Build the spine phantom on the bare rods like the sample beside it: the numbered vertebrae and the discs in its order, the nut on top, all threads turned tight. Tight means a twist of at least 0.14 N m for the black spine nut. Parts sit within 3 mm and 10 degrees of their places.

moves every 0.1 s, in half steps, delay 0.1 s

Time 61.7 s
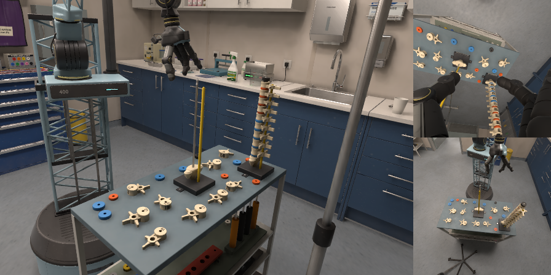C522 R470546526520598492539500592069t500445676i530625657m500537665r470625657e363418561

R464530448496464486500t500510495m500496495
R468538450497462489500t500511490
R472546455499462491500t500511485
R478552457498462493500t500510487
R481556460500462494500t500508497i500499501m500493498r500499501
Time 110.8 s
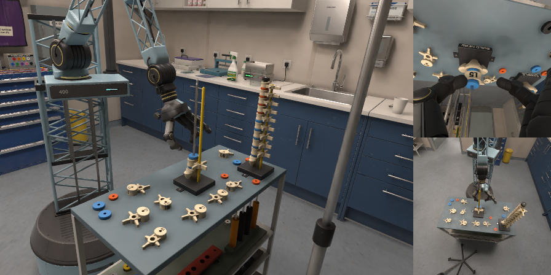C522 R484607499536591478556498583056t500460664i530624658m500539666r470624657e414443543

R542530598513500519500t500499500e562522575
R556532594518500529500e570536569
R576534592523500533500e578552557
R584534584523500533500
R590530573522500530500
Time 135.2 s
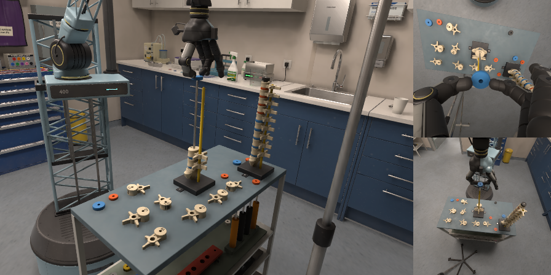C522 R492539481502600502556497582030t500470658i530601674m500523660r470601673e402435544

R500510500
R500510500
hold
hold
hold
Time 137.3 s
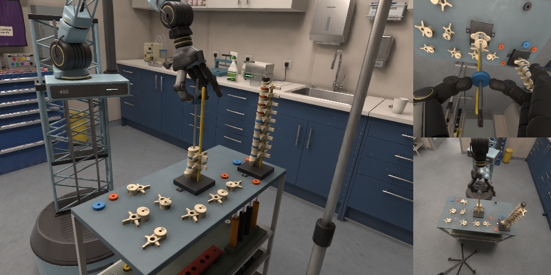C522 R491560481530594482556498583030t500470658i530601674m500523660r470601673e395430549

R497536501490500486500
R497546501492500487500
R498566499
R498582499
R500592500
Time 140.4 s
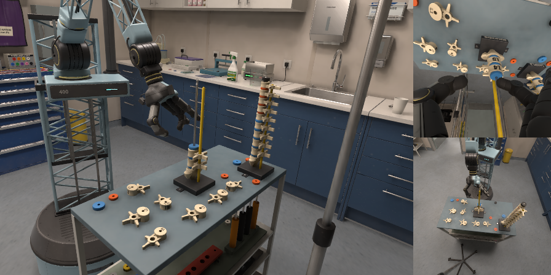C522 R468585477536591479556497583055t500460663i530623658m500538665r470622659e386432534

R419450426522508522500t500499500r500503497e458490486
R430464417527526521500t500499501i500501499e493504483
R445480411527544519500r500505496
R466500411518558514500
R483516408508566507500r500503497
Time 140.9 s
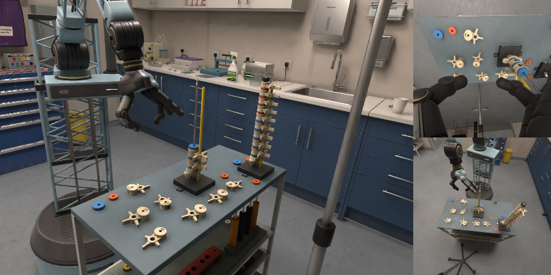C522 R451577456518598491577491563055t500459663i530624657m500538665r470624657e384433530

R506534416503568503500t500501500
R522544419499570502500
R535552425497570501500
R540556433497570501500
R534562440498568499500e600572490
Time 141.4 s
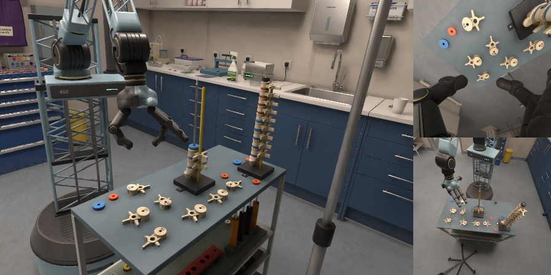C522 R455588436509598484599492507055t500460663i530624657m500538665r470625656e404446523

R524570445498570499500e597576493
R508580456496570501500
R495588469496568501500
R490596480497564501500
R491598489498560499500
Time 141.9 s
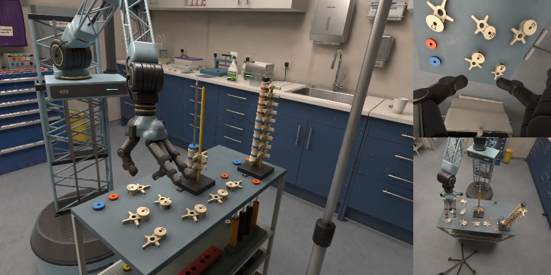C522 R456608426498598481586492449055t500460663i530624657m500538665r470625656e425466521

R494594494498546499500
R496580499498530499500
R498556499498516499500
R500534500
R500516500
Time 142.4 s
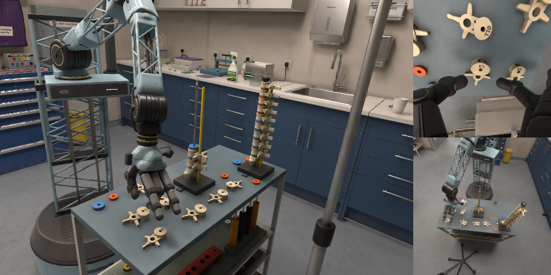C522 R456625425493598481570491429055t500460663i530624657m500538665r470625656e434480518

R499506502500500500500
R500500500
hold
hold
hold
R500514500
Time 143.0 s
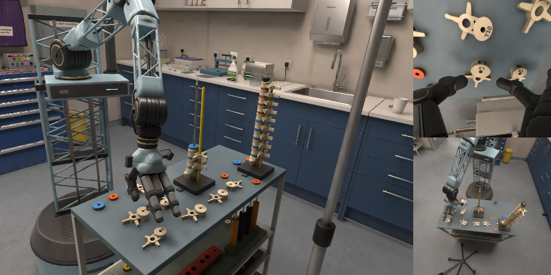C522 R456626425493598481570491429055t500460663i530624657m500538665r470625656e434480518

R500528500
R500542500
R500544500
R497536501
R498522499
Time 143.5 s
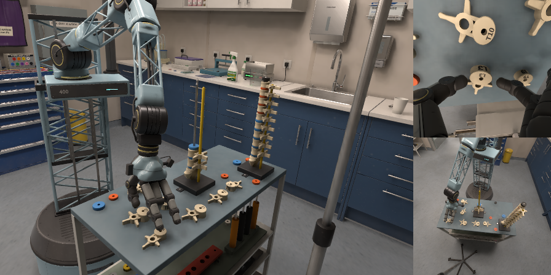C522 R456635425493598482570492429055t500460663i530624657m500538665r470625656e435486515

R500510500
hold
hold
hold
Rt500501497m500498497
Rt500505495m500495495
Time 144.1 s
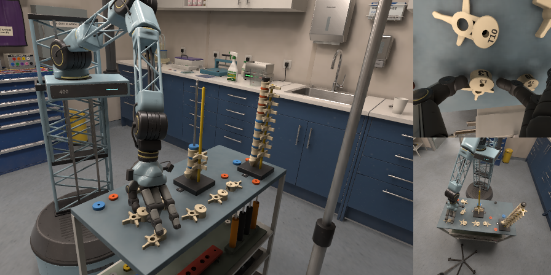C522 R456637425493598481570491429054t500460663i530624657m500537665r470625656e435487514

Rt500508495m500492495
Rt500509497m500496498
Rm500497499
Rt500496504i500499501m500497499r500499501
Rt500496504i500496504m500492497r500494505
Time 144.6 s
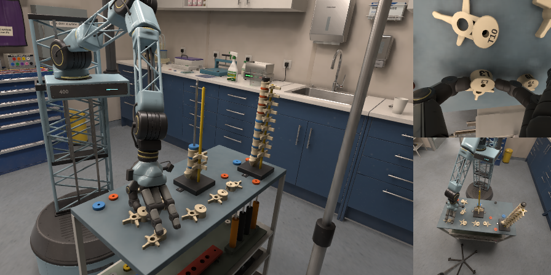C522 R456637425493598481570491429043t500467659i530624657m500533661r470625656e435487514

Rt500499502i500493506m500491496r500493506
Rt500502500i500492506m500494498r500493506
R498496499t500505496i500492506m500495499r500492506
R498492499i500492506r500492506e504498508
R500480500i500492505r500492506
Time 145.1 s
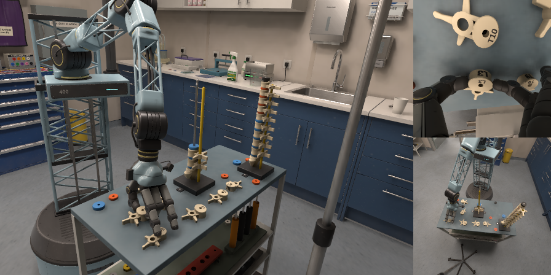C522 R456636425493598481570491429042t500464660i530614666m500529659r470614665e436486515

R499470502i500492505m500494499r500492505
R500460500i500492505r500492505
R500460500i500492505r500492505
R502466501i500492505r500492505
R500480500i500493504r500494503
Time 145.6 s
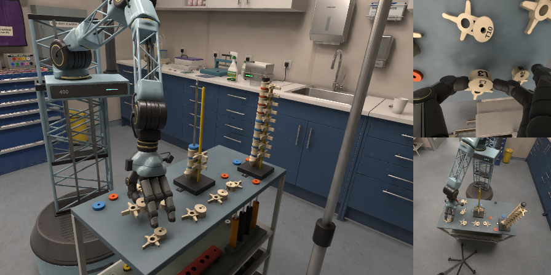C522 R456627425493598481570491429042t500464659i530601673m500530660r470602673e434481518

R500490500
hold
R500498500r500497501
hold
hold
hold
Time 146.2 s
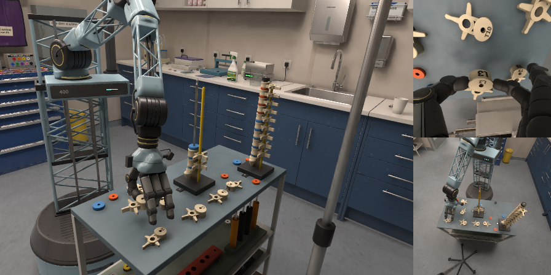C522 R456626425493598481570491429042t500464659i530597676m500530660r470596676e434480518

R500486500
R500468500
R503436503501500498500
R506410506503500497500
R513388511506500494500
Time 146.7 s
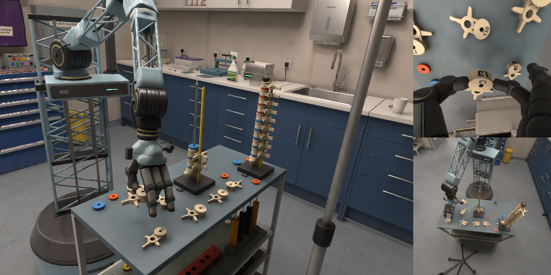C522 R457615426495598482570491429042t500464659i530597676m500530660r470596676e431473521

R516382516509498492500e458432524
R522380522509496490500e456432526
R529382526512492489500e453436523
R533386529512478489500e447440514
R534394532512462489500e445446507
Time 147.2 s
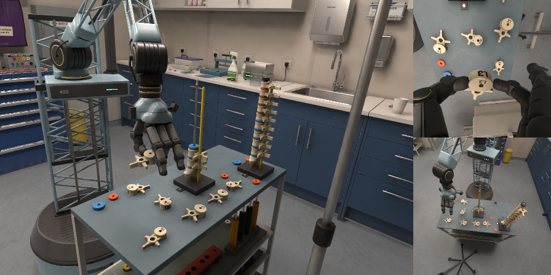C522 R463585432504599490574490433042t500464659i530597676m500530660r470596676e419455527

R536398537511450491500
R538402539510444495500
R539406542508440496500
R540408545505440497500
R539408548502440501500
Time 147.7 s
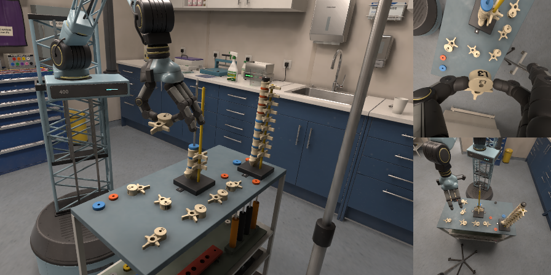C522 R473560442511599501596489475042t500464659i530597676m500530660r470596676e407445530

R540410553497440501500
R538414557494442500500
R538416558490442497500
R534418564487440496500e473464546
R534424565485440493500e469464549
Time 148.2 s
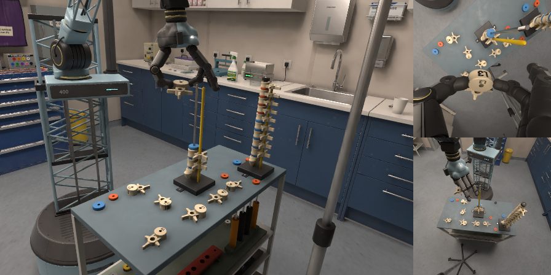C522 R482538457512599499595489529042t500464659i530597676m500530660r470596676e400436539

R531432573485438493500
R529442574486438491500
R524466575489438490500
R523494573490440491500
R518526556494450492500
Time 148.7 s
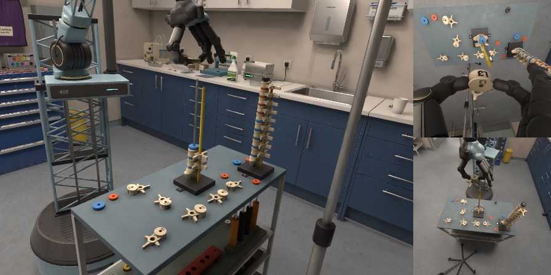C522 R490527475520598496565490576042t500464659i530597676m500530660r470596676e391428549

R514546536496464494500
R507546517499480496500
R502532507501492498500
R497516501
R498506499500500500500
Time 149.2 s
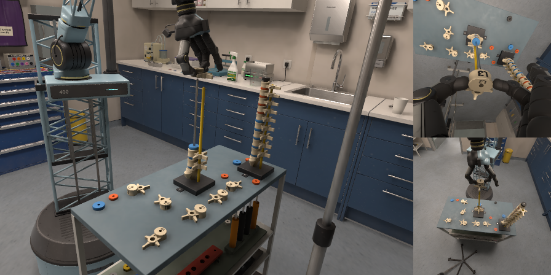C522 R492536481524597498550489586042t500464659i530597676m500530660r470596676e390428548

R500500500
hold
hold
R498504499
R500508500
R500510500
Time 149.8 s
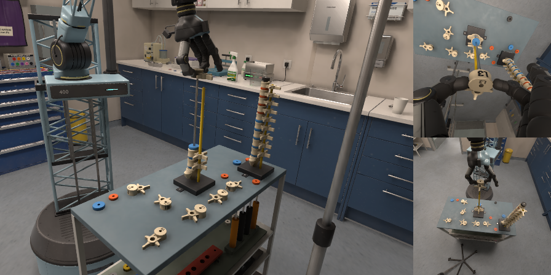C522 R492536481523597498550490586042t500464659i530597676m500530660r470596676e391429548

R500510500
R498510499
R498508499
R500508500
R500508500
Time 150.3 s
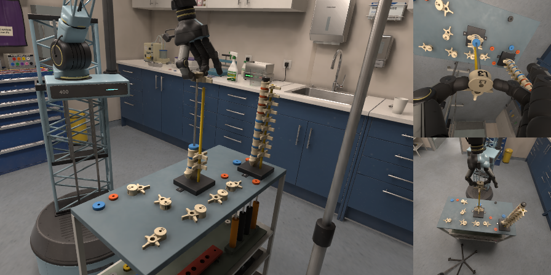C522 R492539480523597498550490586042t500464659i530597676m500530660r470596676e391429547

R500506500
hold
hold
hold
hold
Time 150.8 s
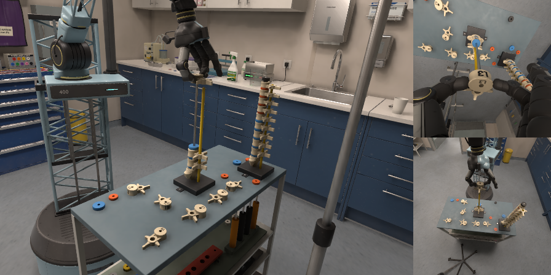C522 R492540480523597498550490586042t500464659i530597676m500530660r470596676e392429547

R500512500
R500526500499500497500
R498548499496500492500
R497560501492502487500
R497564501489502482500
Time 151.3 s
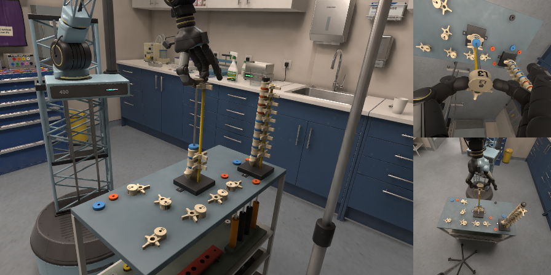C522 R492547480527596497550489586042t500464659i530597676m500530660r470596676e392430546

R499564502486502477500e490496499
R497564501487502475500
R497564501487504475500
R498574499489502482500t500504498i500499500m500495499r500499501
R498586499493502489500
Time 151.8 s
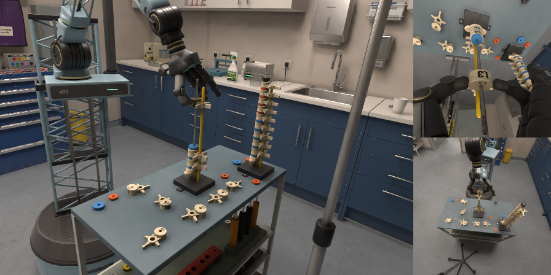C522 R492564480544589486550489586042t500464659i530597676m500529660r470596676e390430541

R499594502
R499592502i500498500r500499500
R497586501
R498578499
R500564500
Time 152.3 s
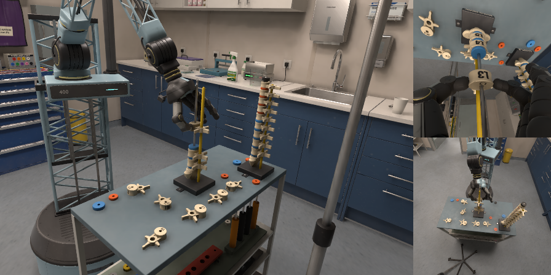C522 R492587480546587484550490586042t500465658i530594676m500530661r470594677e396440527

R499550502
R499534502
R500522500
R498510499
hold
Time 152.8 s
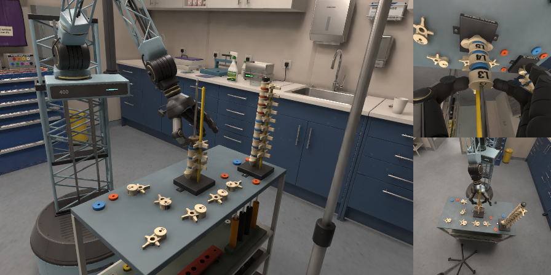C522 R493597480546587484549490586042t500465658i530594676m500530661r470594676e398445521

hold
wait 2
R500500500t500502499m500497499
R500502500t500499500m500499500
Rt500500501m500501500
R500502500
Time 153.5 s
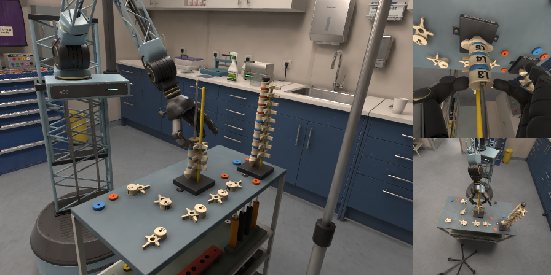C522 R493597480546587484549490586044t500464659i530594676m500531661r470594676e398445521

Rt500500502m500501500
R497498501t500499502i500502499m500502500r500502499
R490492505t500496506i500504498m500505500r500504498
R482486511t500496506
R472478522501500503500t500497503i500511495m500504502r500511494
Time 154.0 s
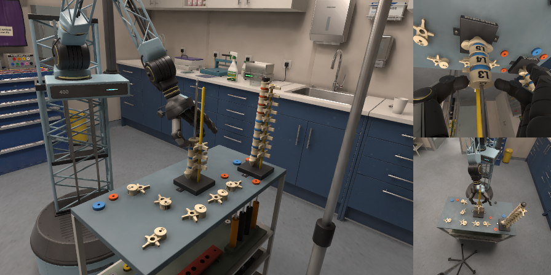C522 R491596481547587483549490586052t500460664i530597675m500535661r470597675e397443521

R468472534504500506500t500500499i500518490m500502503r500518489
R480470544507500511500t500501497i500516490r500520488
R491474548508500515500t500501497i500515490m500500501r500516489
R502478547509500518500i500511492r500510492
R507478549509500518500i500508494r500505496e527486561
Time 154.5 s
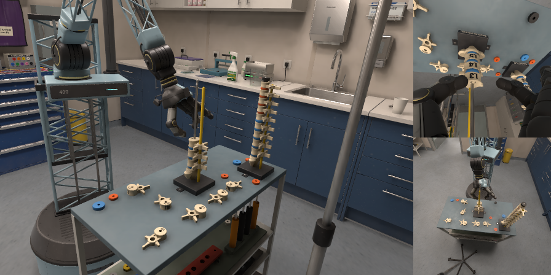C522 R486590492539592488550489586054t500461663i530620661m500538664r470619662e398436536

R523482552510502522500t500500499i500505496e535498549
R538486557513502525500e546510540
R554492560512502527500r500502498e555520530
R572500563512500529500
R590508565512500529500r500501499
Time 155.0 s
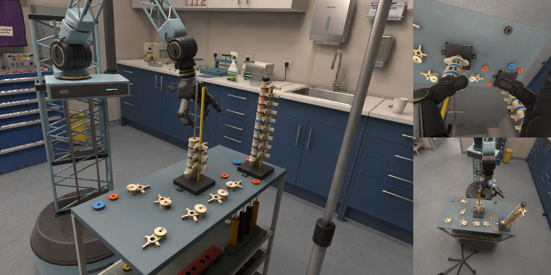C522 R497586506519598498554492584053t500461662i530625657m500538664r470624658e410439545

R606520568508500526500
R608532562505500518500
R604544555499500510500
R600556547497500503500
R593572543494502498500e577576533
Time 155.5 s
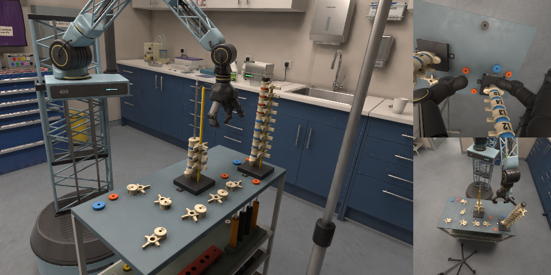C522 R523595521503600501555498584054t500461662i530625657m500538664r470624657e434458551

R583584535492504493500
R565598527490504491500
R548604520490504486500
R528596511492502487500
R515580507495502490500
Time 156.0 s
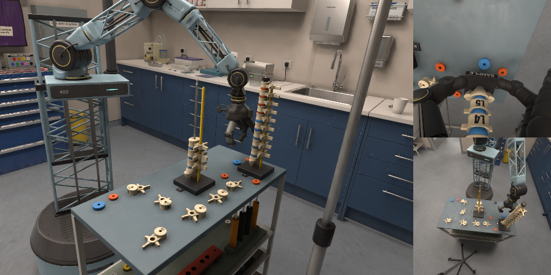C522 R540619527509599493557500582054t500461662i530625657m500538664r470624657e449476558

R504554499
R501534498499500496500
R498514499
hold
hold
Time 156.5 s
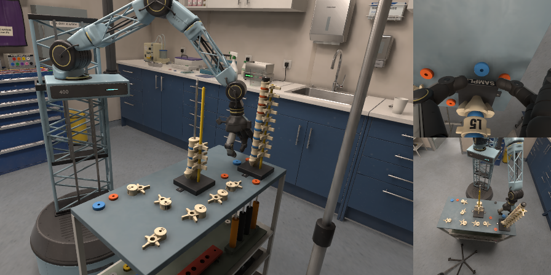C522 R540628528512599492557500582054t500461662i530625657m500538664r470624657e452481558

hold
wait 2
R501514498t500504496m500496496
R501528498t500502500m500497500
R500542500t500503499i500497503m500495499r500495504
R500544500t500501498i500500499m500498498r500500499
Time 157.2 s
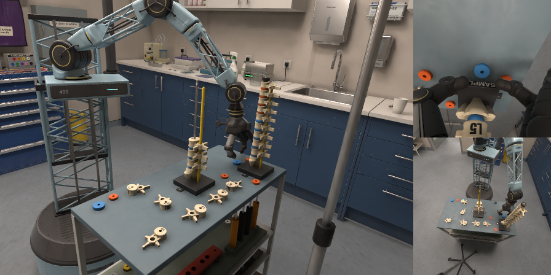C522 R540631527512599492557500582049t500463660i530625657m500535663r470624657e453484557

R497536501t500499501i500500499m500500499r500501499
R498524499t500501500i500498502m500497498r500498502
Rt500501499i500502499m500500499r500502499
R498504499t500500502i500500501m500497498r500501500
Rt500501499i500501499m500501500r500502498
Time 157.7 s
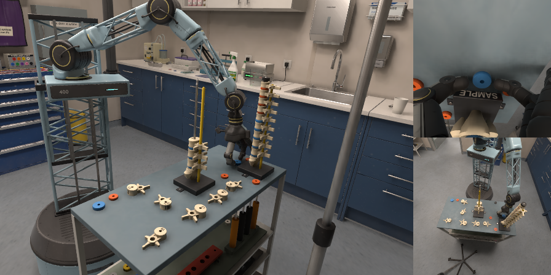C522 R540638527512599492557500582044t500464659i530624658m500532660r470624657e455487556

hold
Rt500501498m500499500
Rt500503499m500494500
Rt500506499m500491500
Rt500510500m500490500
Rt500511500m500495500
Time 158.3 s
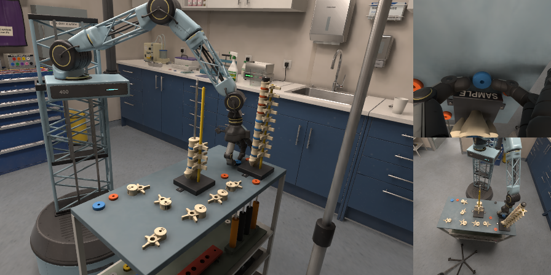C522 R540638527512599492557500582032t500469658i530624657m500524660r470625657e455488556

Rt500499500m500499500
Rt500499498i500497502m500496497r500497503
R500502500t500499498i500493506m500493497r500493506
Rt500502498i500493506r500493506
Rt500503499i500492506r500492506
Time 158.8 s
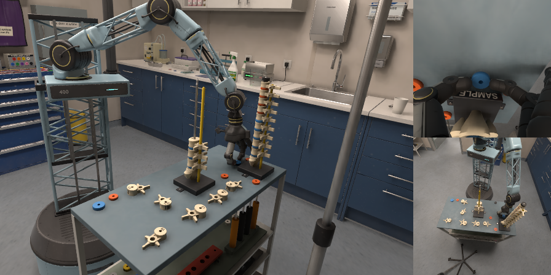C522 R540638527512599492557500582031t500469658i530619662m500523660r470619662e455488556

R500498500t500504499i500492506r500492506
Ri500492506r500492506
R500496500i500492505r500492505
Ri500493505m500494498r500492505
R498496499
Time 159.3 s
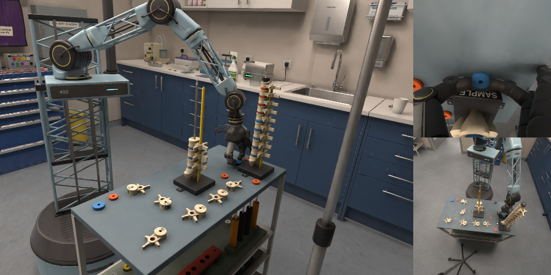C522 R541637528512599492557499582031t500470658i530609669m500523660r470607670e455487556

R498490499i500494503r500494503
R498480499i500497502
R500468500i500498501r500496502
R500460500i500497501e491474514
R500460500i500498501e491476514
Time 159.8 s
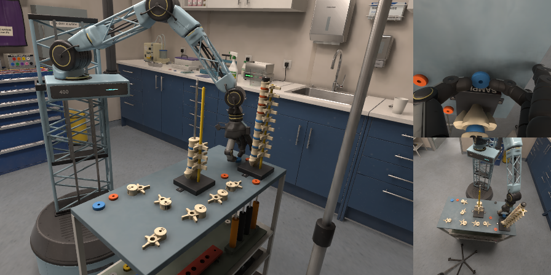C522 R540632527512599492557499582031t500469658i530604672m500523660r470601673e453483557

R500470500i500497501e491482508
R501484498i500497501e495490503
R501492498e498496499
hold
hold
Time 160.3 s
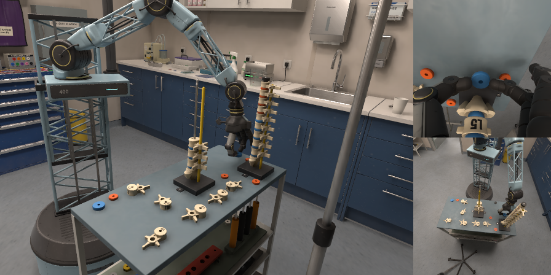C522 R540628527512599492557500582031t500469658i530600674m500523660r470600674e452481558

R500486500
R498468499
R496436499498500499500
R493408496497500497500
R490386493496500494500
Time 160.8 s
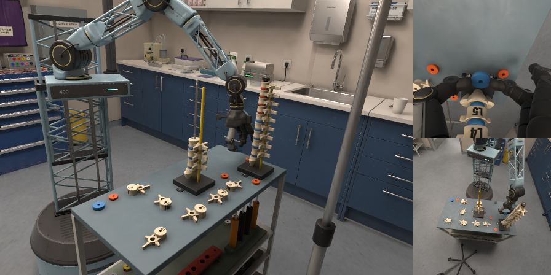C522 R540616527513599491557500582031t500469658i530600674m500523660r470600674e448473559

R483378486496500494500
R476378482496500494500
R471380478494500492500
R467382472492500491500e430422515
R464382467494500492500e428426515
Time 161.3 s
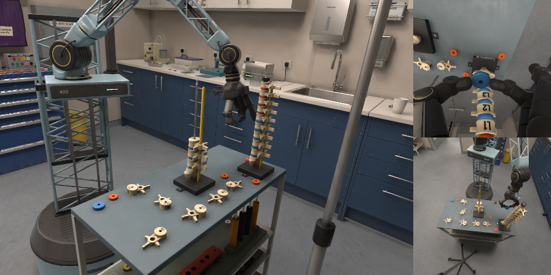C522 R534585522520597486557500582031t500469658i530600674m500523660r470600674e431451562

R462384467496500494500
R460386462496500494500
R458388459
R458388459501500503500
R458390455504502506500
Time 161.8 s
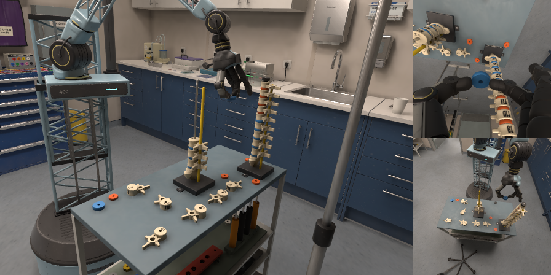C522 R523556513524596484557499582031t500469658i530600674m500523660r470600674e412436562

R455394450506502508500
R451400444505500510500
R446406440507500511500e463484486
R436420431509500511500e468488481
R428436424509498511500
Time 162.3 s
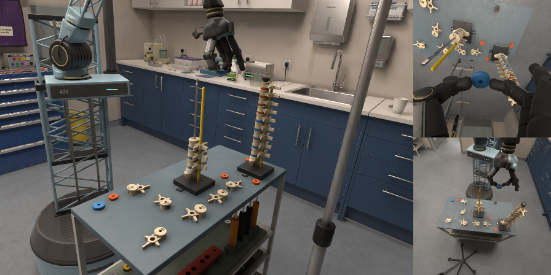C522 R509531499517598489557499582031t500469658i530600674m500523660r470600674e400430558

R422468416507498511500
R423498419505498510500
R439530436504500508500
R459546457503500505500
R480546479
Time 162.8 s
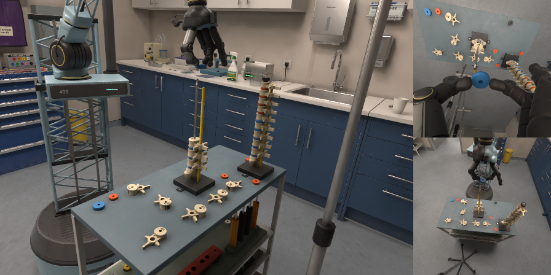C522 R492532482511599494556499583031t500469658i530600674m500523660r470600674e396430551

R492534493
R498516499
hold
R500500500
hold
hold
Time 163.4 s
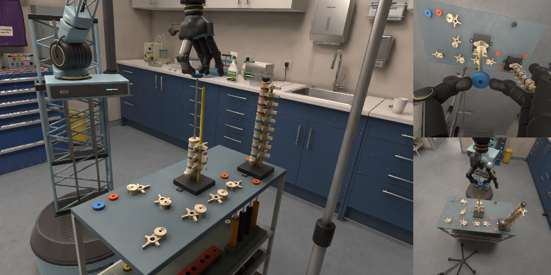C522 R491536481510599494556499583031t500469658i530600674m500523660r470600674e397430550

R500504500
R500508500
R500512500
R500510500
R500510500
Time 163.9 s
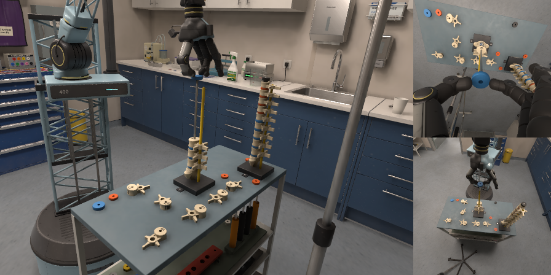C522 R491538481510599494556499583030t500470658i530600674m500523660r470600674e397431550

R500508500
R500510500
R500508500
R498506499
hold
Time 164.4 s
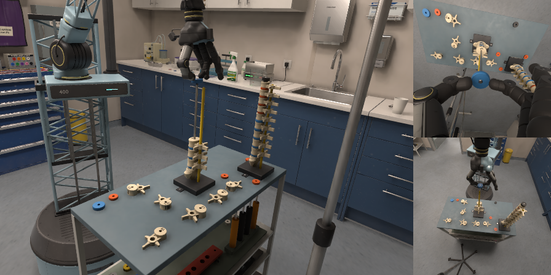C522 R491541481510599494556499583030t500470658i530600674m500523660r470600674e398431549

hold
hold
R500512500
R500526500
R499538502496500494500
R497542501492500487500
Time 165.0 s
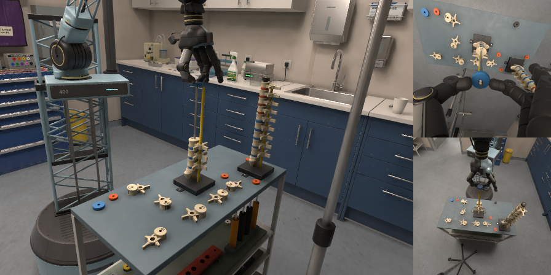C522 R491545481511599493556500583030t500470658i530600674m500523660r470600674e398432549

R495540503490500484500
R496538501488500484500
R497538501488500484500e491492514
R497538501488500484500
R497538501488500484500
